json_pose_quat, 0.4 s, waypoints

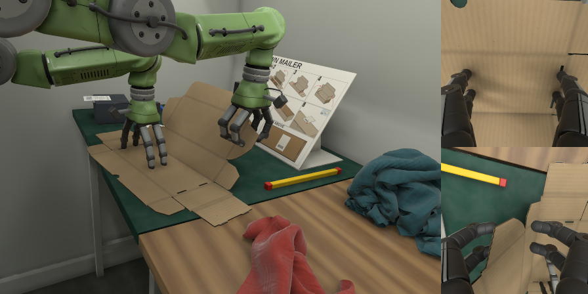R 616 -168 100, -3 3 -100, -100 -3 3, 45, tips 18 -31 130, 18 31 131, -18 31 131, -18 -30 130. L 480 68 14, 1 0 -100, 0 100 0, 126, tips 18 73 147, 18 -74 147, -18 -74 147, -18 74 146. Base. Camera 77 -632 371, 65 66 -38, 73 -67 9
{"right": {"position": [0.616, -0.168, 0.100], "rotation": [0.003, -0.718, 0.696, 0.021], "gripper": 0.045, "thumb": [0.018, -0.031, 0.130], "index": [0.018, 0.031, 0.131], "middle": [-0.018, 0.031, 0.131], "ring": [-0.018, -0.030, 0.130]}, "left": {"position": [0.480, 0.068, 0.014], "rotation": [0.003, 0.002, 1.000, 0.000], "gripper": 0.126, "thumb": [0.018, 0.073, 0.147], "index": [0.018, -0.074, 0.147], "middle": [-0.018, -0.074, 0.147], "ring": [-0.018, 0.074, 0.146]}, "base": [0.000, 0.000, 0.000]}

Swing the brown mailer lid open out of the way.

{"right": {"position": [0.618, -0.168, 0.098], "rotation": [0.001, -0.715, 0.699, 0.021], "thumb": [0.018, -0.030, 0.130], "index": [0.018, 0.031, 0.130], "middle": [-0.018, 0.031, 0.130], "ring": [-0.018, -0.028, 0.129]}, "left": {"position": [0.482, 0.069, 0.004], "rotation": [0.000, 0.008, 1.000, 0.004], "gripper": 0.111, "thumb": [0.016, 0.070, 0.148], "index": [0.018, -0.064, 0.150], "middle": [-0.018, -0.067, 0.148], "ring": [-0.018, 0.069, 0.148]}}
